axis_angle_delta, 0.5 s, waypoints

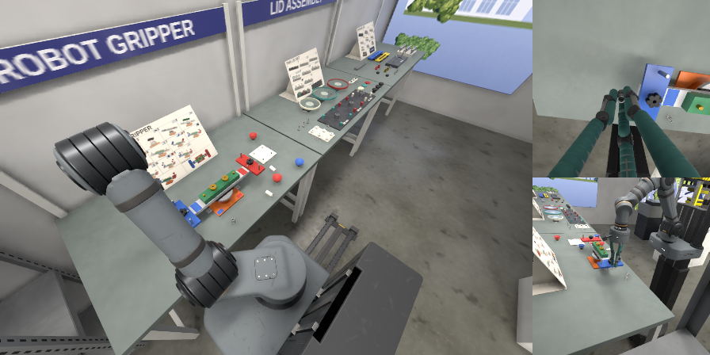R 508 141 147, 0 1 -100, 79 -61 0, 15. Base. Camera -7 113 793, 44 -46 -77, -73 -69 0

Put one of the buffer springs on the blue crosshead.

position: 2.7 -6.2 3.2; rotation: -0.99 -0.11 0.01 0.2; gripper: 0.8
base: 0.0 0.0 0.0
